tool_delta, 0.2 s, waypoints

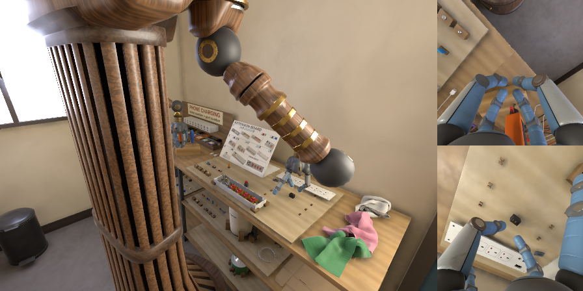R 409 601 909, 4 100 2, -46 0 89, 31, tips 0 -26 179, 146 0 158, 0 26 179, -146 0 157. L -282 547 1369, 0 100 0, -76 0 -65, 24, tips 0 22 179, 21 0 179, 0 -21 179, -22 0 179. Camera 677, 0 37 93, 100 0 0

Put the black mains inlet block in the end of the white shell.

R506501506500500493501t500500500i501500500m500501500r500500500 L500500500500500500501t500500500i500500500m500500500r500500500
